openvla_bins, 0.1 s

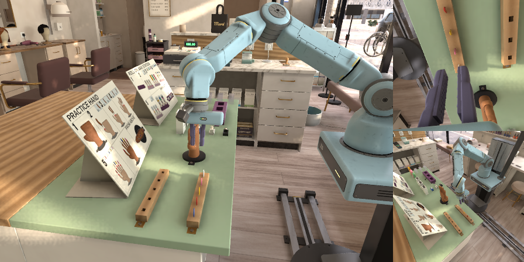R -5 29 769, -3 98 21, -99 -6 14, 14. Base. Camera 514, 0 -92 -40

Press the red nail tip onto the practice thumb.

128 144 119 135 128 127 51 128 128 128
